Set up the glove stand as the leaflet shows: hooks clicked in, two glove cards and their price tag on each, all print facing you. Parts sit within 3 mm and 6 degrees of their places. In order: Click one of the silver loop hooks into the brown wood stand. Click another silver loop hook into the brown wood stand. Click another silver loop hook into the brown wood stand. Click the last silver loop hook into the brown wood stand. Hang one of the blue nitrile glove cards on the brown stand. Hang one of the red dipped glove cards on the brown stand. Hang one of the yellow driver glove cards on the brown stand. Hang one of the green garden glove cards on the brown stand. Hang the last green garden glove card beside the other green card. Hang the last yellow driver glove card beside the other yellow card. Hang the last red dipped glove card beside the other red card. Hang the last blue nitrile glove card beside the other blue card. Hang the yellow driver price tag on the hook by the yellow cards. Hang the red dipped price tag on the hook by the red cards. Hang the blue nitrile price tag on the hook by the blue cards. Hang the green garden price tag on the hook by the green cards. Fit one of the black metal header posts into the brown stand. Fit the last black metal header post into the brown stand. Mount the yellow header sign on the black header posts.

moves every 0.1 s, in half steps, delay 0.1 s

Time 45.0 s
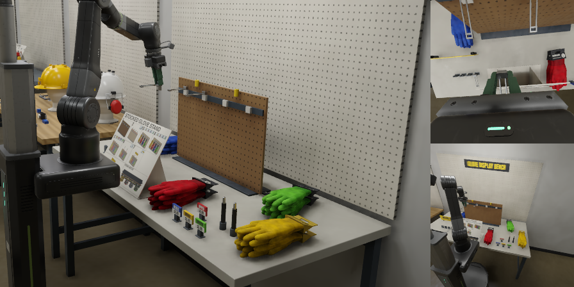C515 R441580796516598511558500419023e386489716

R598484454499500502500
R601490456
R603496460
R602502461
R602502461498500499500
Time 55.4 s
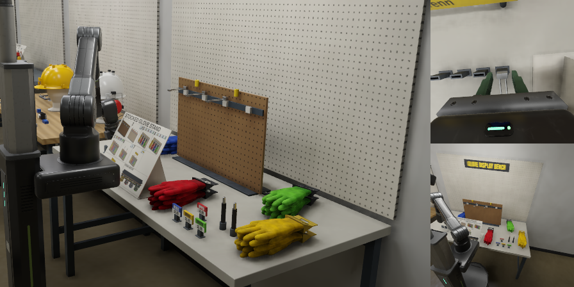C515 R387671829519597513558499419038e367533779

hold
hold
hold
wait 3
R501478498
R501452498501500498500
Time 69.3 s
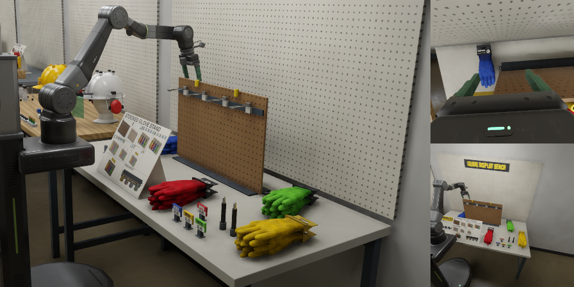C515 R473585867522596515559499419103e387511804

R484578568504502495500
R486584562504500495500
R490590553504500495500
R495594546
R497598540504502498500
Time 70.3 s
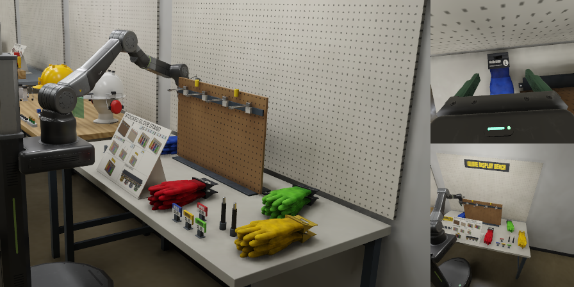C515 R471634895528594518557499418103e394538828

R510590513
R510576510501500498500
R510556507
R505538504
R503516500
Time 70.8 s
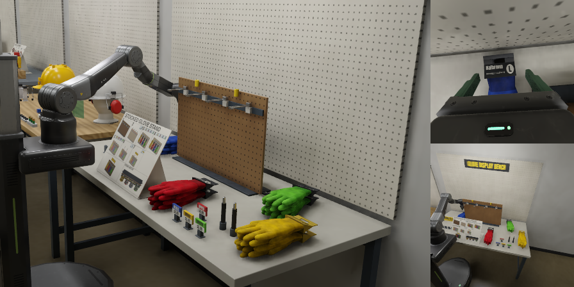C515 R474657900528594519557499418103e398555834

hold
hold
R500498497
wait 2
R500498497
R501498496
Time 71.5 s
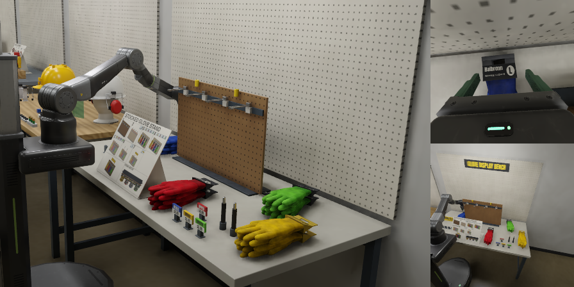C515 R475659900528594519557500418103e399557835

hold
hold
hold
R501512508502498501500
R502528517502496504500
R502540514
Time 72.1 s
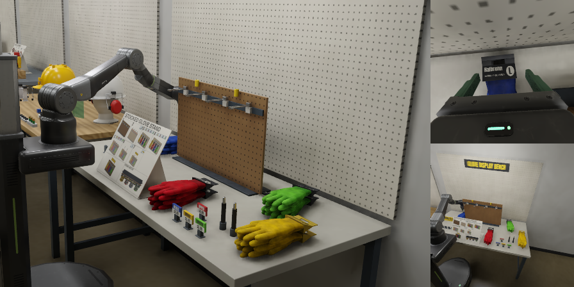C515 R475660900528594520558500418103e399558835

R501542506
R498540499
R498532499
R498518499
hold
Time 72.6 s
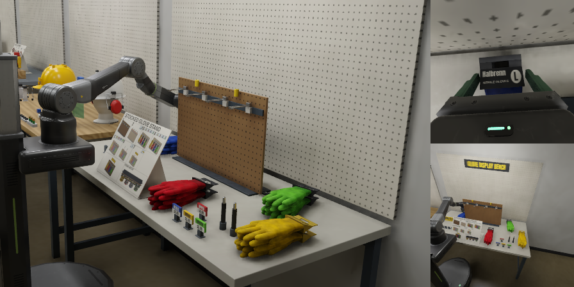C515 R475671902526594520559501419103e401567837

hold
R500498497500500500497
hold
hold
R500496497500500500497
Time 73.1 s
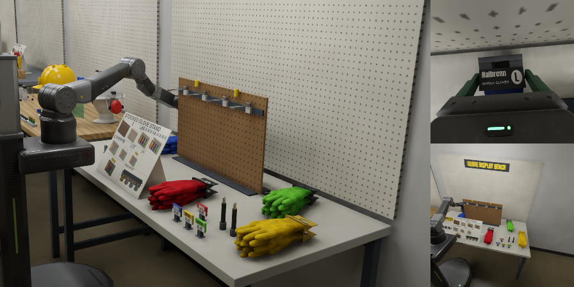C515 R475672902526594520559501419100e401568837

hold
R500498497500500500497
hold
R498498499500500500497
hold
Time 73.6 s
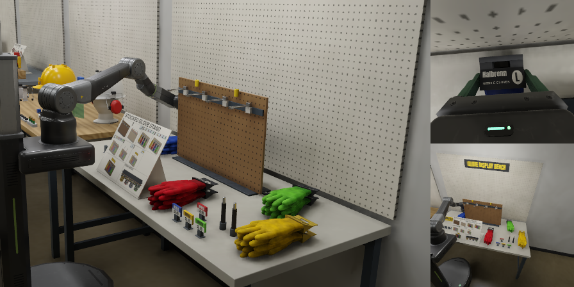C515 R475671902526594520559501419093e401568837

R498498499502500501497
hold
R500498497500500500497
hold
R500498497500500500497
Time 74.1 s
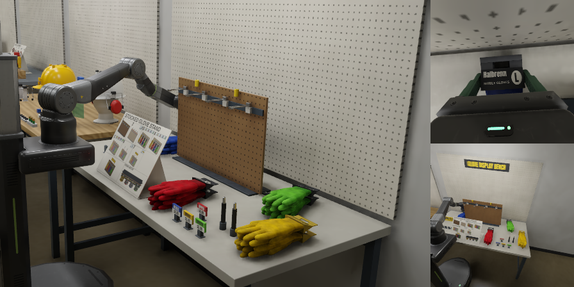C515 R475671902526594520559501419089e401568837

hold
R500498497500500500497
hold
R500498497501500498497
hold
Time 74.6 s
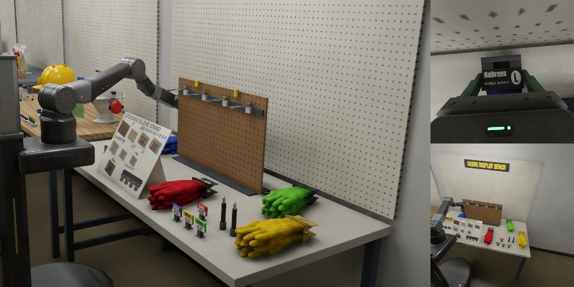C515 R475672902526594520559501419085e401568837

R498498499500498500497
R498498499
R500498497500500500497
hold
R500498497500500500497
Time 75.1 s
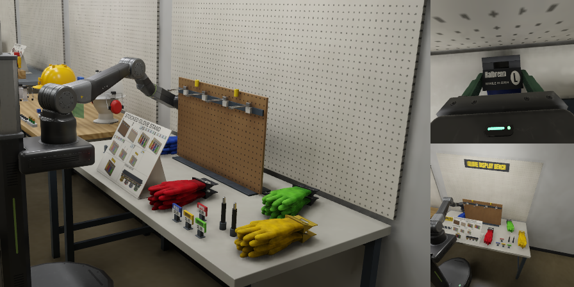C515 R475672902526594521559501419081e401568837

hold
R500498497500500500497
hold
R498498499500500500497
hold
R498498499500500500497
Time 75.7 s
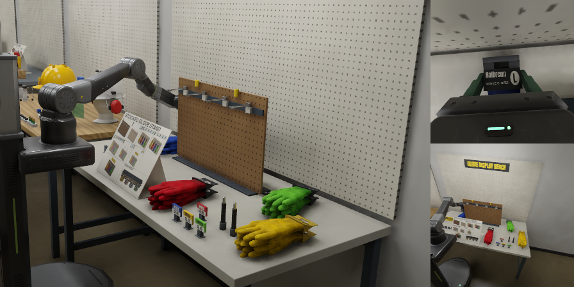C515 R475672902526594520559501419077e401568837

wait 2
R500498497500500500497
hold
R500494497
R496478495500500503497
R495456494498500503500
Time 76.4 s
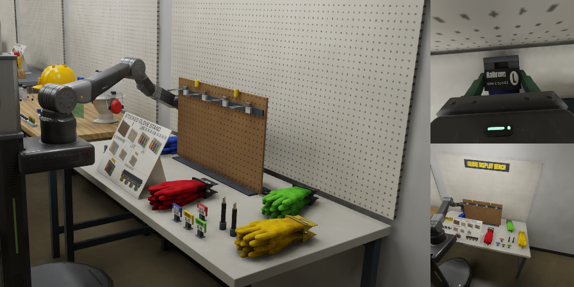C515 R475671902526594520559501419073e401568837

R493432492496500505500
R489420492494500508497
R485414486494500508500
R482414484494500508500
R477418480494500508497
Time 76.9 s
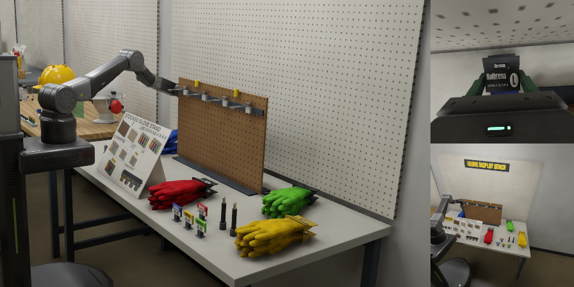C515 R473655901521596517559501419071e399557835

R472422477491500508500
R466426475491500508500
R463428472493500510497
R461434468493500510500
R459440464
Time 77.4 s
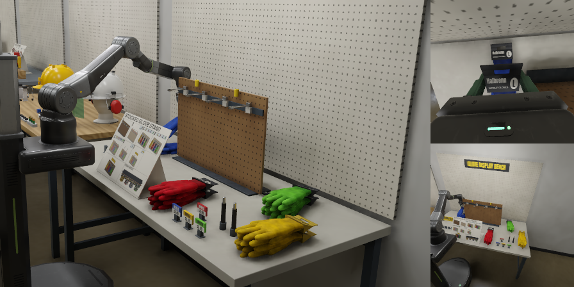C515 R465635895514598511559500419068e394542830

R456444462500500500500
R453446462506502492500
R455454464513502482500
R456464465519500474500
R458470463520500470497
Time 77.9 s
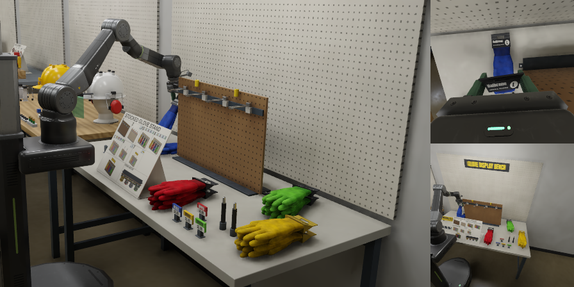C515 R454621887518597514559500419068e384522820

R458470463519500472500
R460458470518500476500
R466446475516498482500
R476448482511498488500
R485460486506500492497
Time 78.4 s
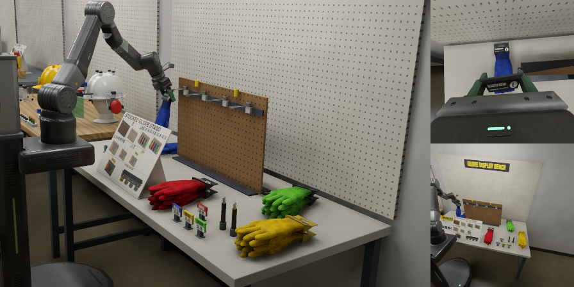C515 R443611879540586530559500419066e370505807

R493480492
R498492496
R500498497500500500500
R500498497500500500497
R498494496
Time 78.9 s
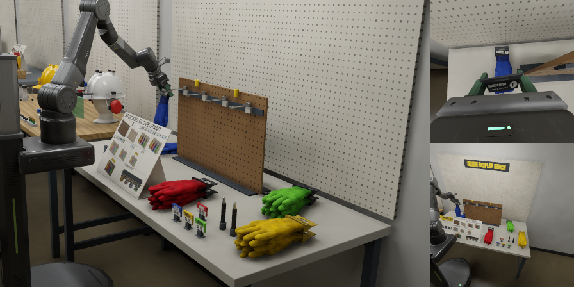C515 R441606877544584532559500419065e367502803

R497476498501502498500
R495454496504502498500
R484428488505502496500
R468412479507502498497
R442426464505500504500
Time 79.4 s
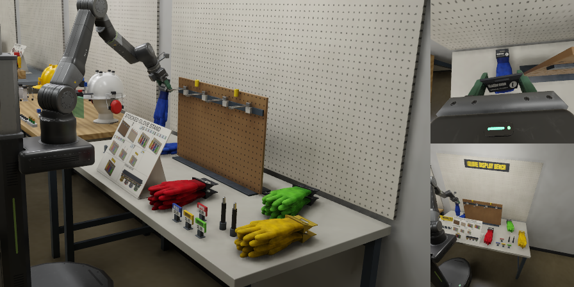C515 R440597877545583533558501419064e364498798

R423452449504496508500
R426480429504494511500
R445498411504492511500
R484508398508494506500
R519512394507496500500
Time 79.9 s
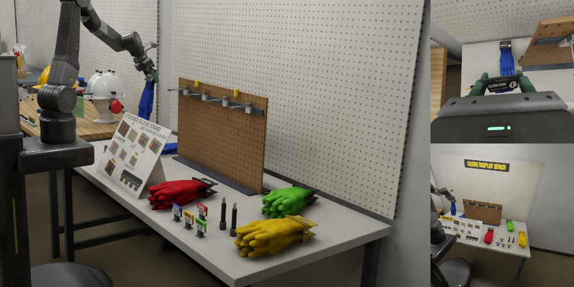C515 R423586862539584539561508421063e351489778

R545514396505498496500
R558514403505500494500
R565512406502504491500
R570512407500506490500
R571512406498506489500
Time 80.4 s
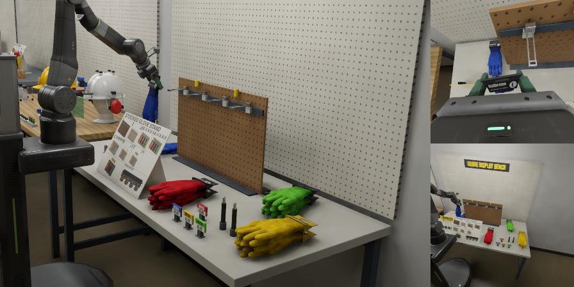C515 R434590835542580544562510422063e350486767

R571512406496508489500
R571512406494510491500
R571514406493508492500
R571514406492508494500
R571514406491508496500
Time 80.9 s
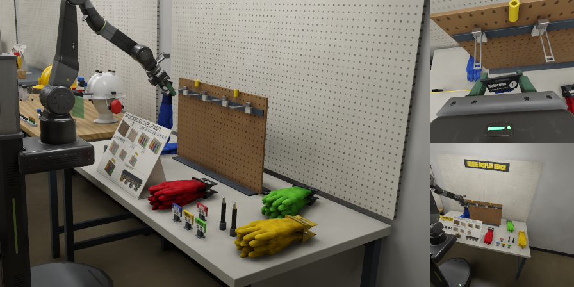C515 R452593810551577538558502418063e356487764

R568514406491508498500
R568514406492506501500
R568514406493504502500
R567514408
R566514409
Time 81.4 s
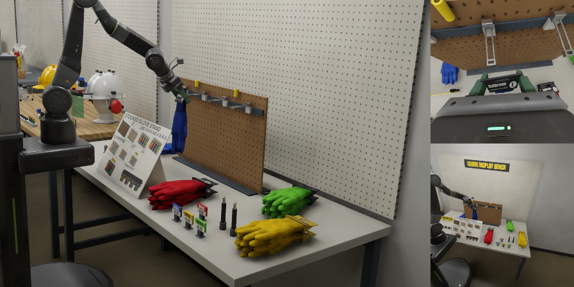C515 R470597785554579530553496415063e368489762

R565514411500500500500
R557512420503498500500
R548508433504498498500
R534504451
R522502467501500498500
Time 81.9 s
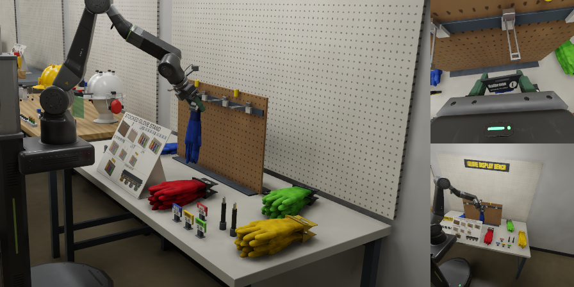C515 R486601763553578532554497416063e383495755

R510500483
hold
hold
hold
hold
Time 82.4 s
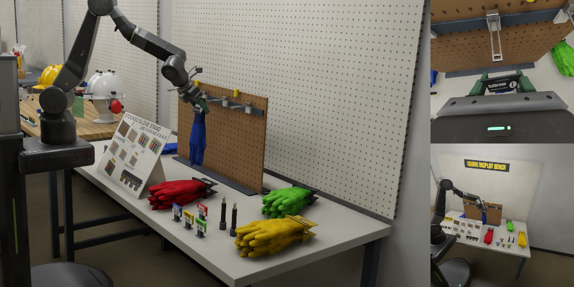C515 R489602758554578533554498416063e386496752

hold
R495498504
hold
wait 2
R507498510
R520498520
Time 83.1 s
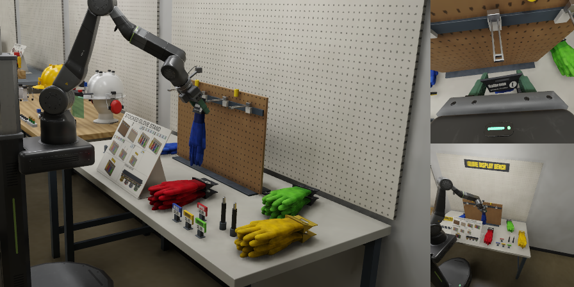C515 R489602758554578533554498416063e386496753

R531498528
R539496532501500498500
R540498533
R540498533
R540496533
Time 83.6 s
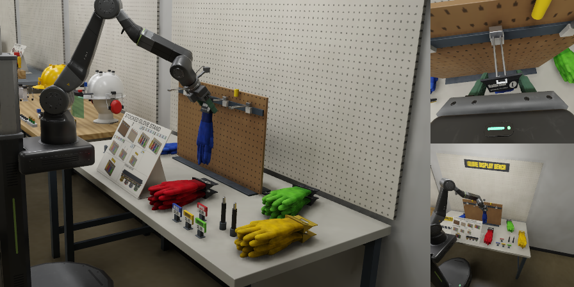C515 R498602765554577533554498416063e392499756

R539496532
R534496528
R529496524
R515498514
hold
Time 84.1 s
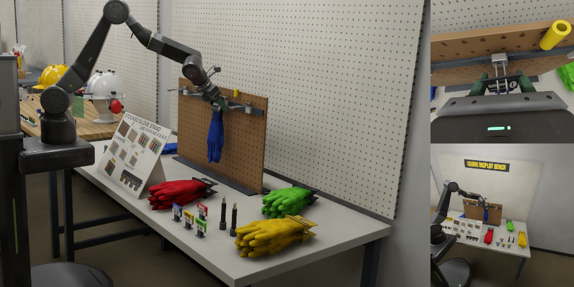C515 R509602773554577533554498416063e399504759

hold
hold
R497498500
R497498500500500500496
R497500500
R497500500500500500540
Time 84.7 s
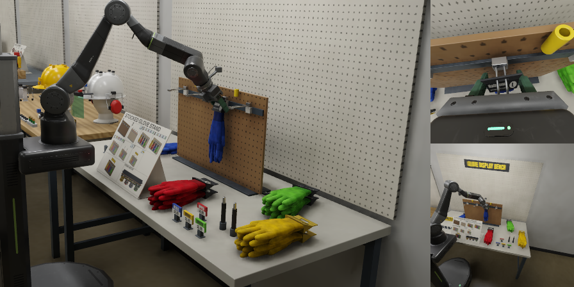C515 R510602773554577533554498416063e400504760

hold
hold
hold
hold
hold
